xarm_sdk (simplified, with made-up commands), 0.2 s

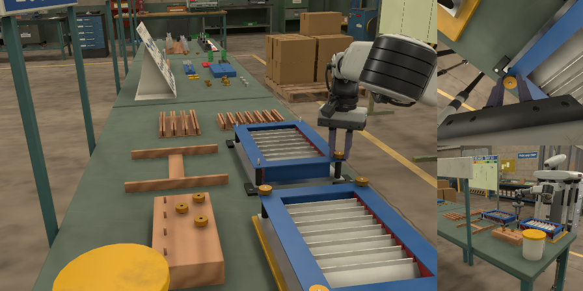R 472 -215 83, 0 0 -100, 82 -57 0, 26. Base. Camera 897 719 488, -11 -93 -36, -99 13 -3
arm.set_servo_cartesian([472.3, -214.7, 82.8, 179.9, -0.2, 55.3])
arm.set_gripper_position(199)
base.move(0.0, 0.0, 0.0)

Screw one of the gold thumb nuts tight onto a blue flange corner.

arm.set_servo_cartesian([472.5, -214.6, 82.7, 179.9, -0.2, 38.0])
arm.set_gripper_position(0)
base.move(0.0, -0.1, 0.0)
